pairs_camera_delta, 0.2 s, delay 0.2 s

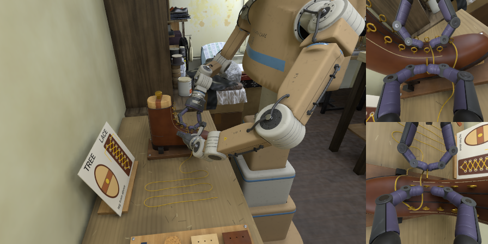R 17 29 965, -34 93 -13, -88 -36 -30, 12, tips 0 -15 130, 0 14 131. L 14 59 938, -26 -16 95, 88 36 30, 0, tips 0 7 130, 0 -7 131. Base. Camera 642, -5 -86 -51

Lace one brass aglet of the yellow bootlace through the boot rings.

R: position x=+1 y=-1 z=+1 rotation rx=-1.1 ry=-0.2 rz=-0.5 grip=-1 thumb thumb_x=+0 thumb_y=-1 thumb_z=+0 index index_x=+0 index_y=+0 index_z=+0 | L: position x=+2 y=-10 z=+9 rotation rx=-1.1 ry=-0.7 rz=-0.7 thumb thumb_x=+0 thumb_y=-10 thumb_z=-6 index index_x=+0 index_y=+16 index_z=-11 | base forward=+0 left=+0 turn_left=+0.0
